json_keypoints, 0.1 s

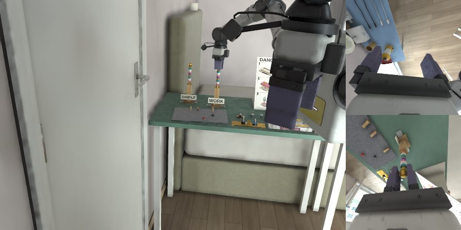R 155 -828 226, 0 1 -100, -50 -86 -1, 19. L 342 432 451, 6 0 -100, -63 -77 -4, 94. Camera 544 833 598, -8 -93 -36, -100 8 2
{"right": {"points": [155.1, -828.9, 346.2, 165.0, -811.5, 226.3, 145.5, -845.0, 226.1]}, "left": {"points": [335.2, 431.2, 570.9, 306.0, 387.5, 448.9, 378.0, 475.8, 453.3]}}

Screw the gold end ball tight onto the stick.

{"right": {"points": [154.9, -828.7, 347.2, 167.4, -815.0, 227.3, 143.2, -841.3, 227.1]}, "left": {"points": [335.4, 431.2, 570.9, 306.3, 387.4, 448.9, 378.1, 475.8, 453.3]}}
